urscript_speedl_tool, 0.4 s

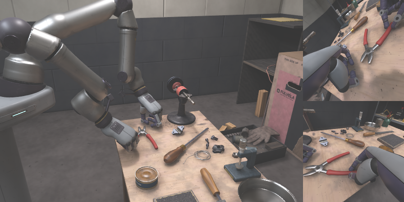R -77 542 802, 17 89 41, 84 9 -53, 0, tips 16 38 136, 23 57 138, 5 32 79, -11 28 71. L -7 567 982, 0 100 0, -79 0 61, 1, tips 17 -34 112, 25 -68 113, 6 -36 99, -11 -30 88. Camera 558, 0 41 91, 100 1 0

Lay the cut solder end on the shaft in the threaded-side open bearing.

speedl(in_tool([0.000, 0.000, 0.000, 0.00, 0.00, 0.00]), a=5) # right
rq_move(255) # right
set_thumb([0.000, 0.000, 0.000]) # right
set_index([0.000, 0.000, 0.000]) # right
set_middle([0.000, 0.000, 0.000]) # right
set_ring([0.000, 0.000, 0.000]) # right
speedl(in_tool([-0.003, 0.000, -0.001, 0.00, 0.00, 0.00]), a=5) # left
rq_move(255) # left
set_thumb([0.000, -0.012, -0.002]) # left
set_index([0.000, 0.013, -0.002]) # left
set_middle([0.000, 0.000, 0.000]) # left
set_ring([0.000, 0.000, 0.000]) # left
